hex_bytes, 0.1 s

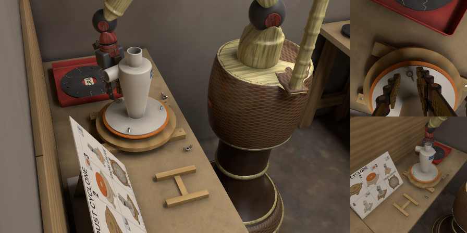R -181 871 1143, 9 99 -8, 70 -1 71, 33. Camera 992, 3 65 76, 100 -5 0

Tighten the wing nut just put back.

7FD80C8047FD80A788C20
